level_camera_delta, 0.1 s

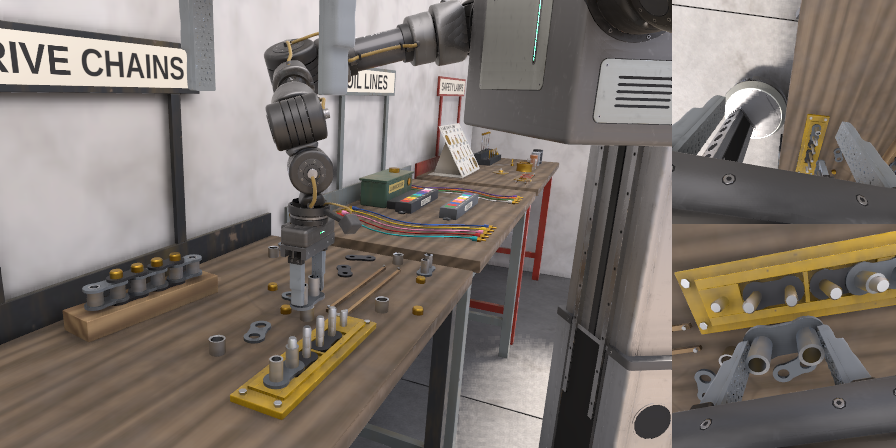R -38 333 831, 0 100 0, -40 0 -92, 65. L -52 -8 376, 1 100 0, -83 0 56, 110. Base. Camera 440, 1 25 97, 100 -3 0

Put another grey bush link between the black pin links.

R510501466500505500490 L500500500 B500500500
